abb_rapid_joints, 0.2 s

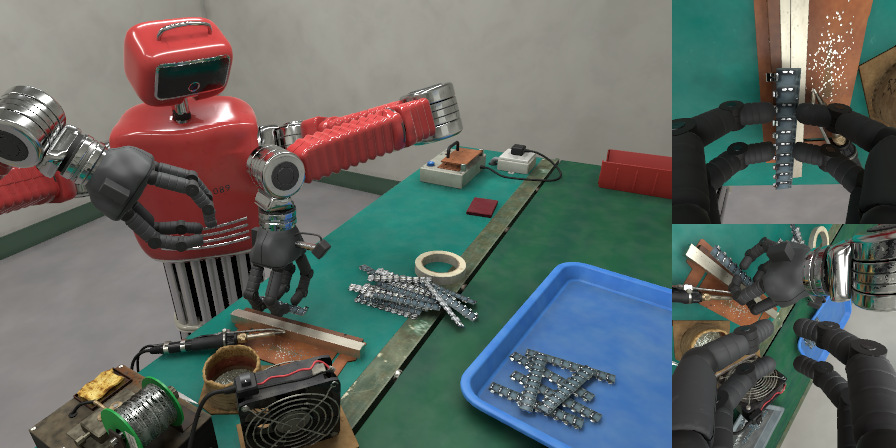R joints 118 26 -69 88 121 -73 -27, 556 54 240, -6 74 -67, -5 67 74, 15, tips 18 -16 147, 18 16 146, -18 16 146, -18 -16 146. L joints 135 44 -106 118 -76 78 32, 510 152 45, 10 -7 -99, 77 -62 12, 14, tips 18 16 130, 18 -14 130, -18 -15 130, -18 15 131. Torso joints 175. Camera 1190 141 538, -88 14 -45, 19 98 -5
T_ROB_R: MoveAbsJ [117.5,26.3,-68.7,88.3,121.1,-73.1,-27.3], vmax, fine, tool0;
T_ROB_R: g_MoveTo 15.4;
T_ROB_R: Set_thumb [18.4,-15.5,146.7];
T_ROB_R: Set_index [18.4,15.9,146.4];
T_ROB_R: Set_middle [-18.4,15.9,146.4];
T_ROB_R: Set_ring [-18.4,-15.9,146.4];
T_ROB_L: MoveAbsJ [134.6,43.7,-106.0,117.7,-75.7,78.3,32.2], vmax, fine, tool0;
T_ROB_L: g_MoveTo 14.0;
T_ROB_L: Set_thumb [18.4,15.5,130.1];
T_ROB_L: Set_index [18.4,-14.4,130.3];
T_ROB_L: Set_middle [-18.4,-14.6,130.3];
T_ROB_L: Set_ring [-18.4,15.3,130.6];
Set_torso [174.8];

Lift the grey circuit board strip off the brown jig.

T_ROB_R: g_MoveTo 15.9;
T_ROB_R: Set_thumb [18.4,-15.8,146.8];
T_ROB_R: Set_index [18.4,16.2,146.5];
T_ROB_R: Set_middle [-18.4,16.2,146.5];
T_ROB_R: Set_ring [-18.4,-16.2,146.5];
T_ROB_L: MoveAbsJ [135.0,46.0,-104.1,119.1,-75.9,77.9,25.5], vmax, fine, tool0;
T_ROB_L: g_MoveTo 0.0;
T_ROB_L: Set_thumb [18.4,12.4,128.0];
T_ROB_L: Set_index [18.4,-9.2,127.7];
T_ROB_L: Set_middle [-18.4,-9.2,127.7];
T_ROB_L: Set_ring [-18.4,8.2,127.3];
